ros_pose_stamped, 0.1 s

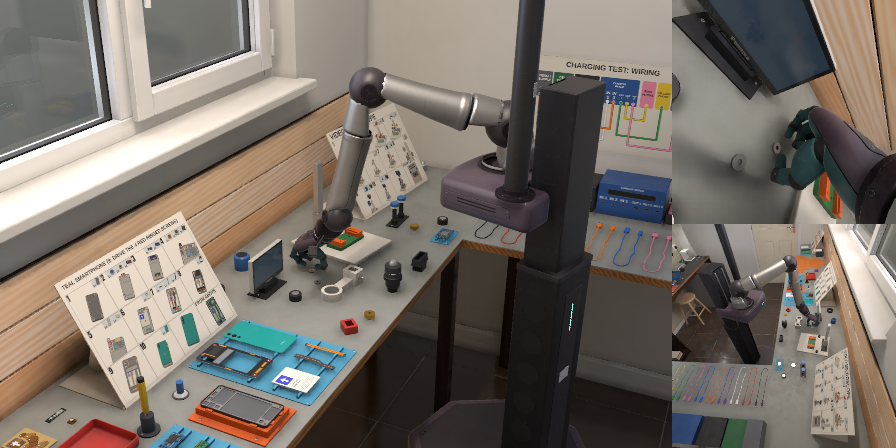R 507 246 12, 8 -33 -94, 97 25 0, 16, tips 17 25 107, 17 68 108, 6 44 74, -10 40 66, -21 39 60. Base. Camera -903 1639 1053, 62 -66 -42, -73 -68 -1
pose: {position: {x: 0.5073, y: 0.2460, z: 0.0121}, orientation: {x: 0.602, y: 0.780, z: -0.105, w: 0.135}}
gripper: {position: 0.0160}
thumb: {thumb_x: 0.0170, thumb_y: 0.0250, thumb_z: 0.1067}
index: {index_x: 0.0174, index_y: 0.0684, index_z: 0.1077}
middle: {middle_x: 0.0061, middle_y: 0.0436, middle_z: 0.0742}
ring: {ring_x: -0.0098, ring_y: 0.0399, ring_z: 0.0664}
little: {little_x: -0.0215, little_y: 0.0389, little_z: 0.0600}
base: {forward: 0.0000, left: 0.0000, turn_left: 0.000}

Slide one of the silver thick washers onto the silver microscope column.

pose: {position: {x: 0.5074, y: 0.2463, z: 0.0059}, orientation: {x: 0.602, y: 0.780, z: -0.105, w: 0.135}}
gripper: {position: 0.0162}
thumb: {thumb_x: 0.0173, thumb_y: 0.0244, thumb_z: 0.1067}
index: {index_x: 0.0169, index_y: 0.0682, index_z: 0.1078}
middle: {middle_x: 0.0058, middle_y: 0.0436, middle_z: 0.0744}
ring: {ring_x: -0.0098, ring_y: 0.0399, ring_z: 0.0667}
little: {little_x: -0.0213, little_y: 0.0390, little_z: 0.0601}
